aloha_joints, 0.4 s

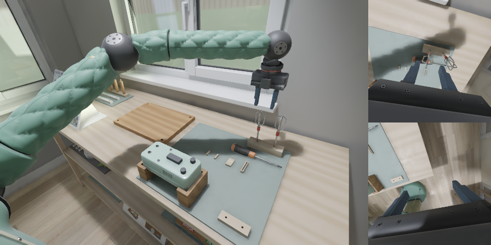R joints -3 118 22 115 -57 93 -148, 564 -478 317, 0 0 -100, 0 -100 0, 110. L joints 116 4 -112 62 122 -86 57, 908 -133 222, 0 0 -100, 9 -100 0, 47. Torso joints 451. Base. Camera 263 -335 553, 60 59 -54, 67 -74 -7
[2.026, 0.067, -1.947, 1.074, 2.121, -1.505, 0.996, 0.43, -0.047, 2.058, 0.380, 2.015, -1.000, 1.622, -2.575, 1.00, 0.451, 0.000, 0.000, 0.000]

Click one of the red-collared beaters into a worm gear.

[2.011, 0.088, -1.949, 1.126, 2.101, -1.475, 1.021, 0.43, -0.048, 2.059, 0.381, 2.014, -1.000, 1.621, -2.575, 1.00, 0.451, 0.000, 0.000, 0.000]
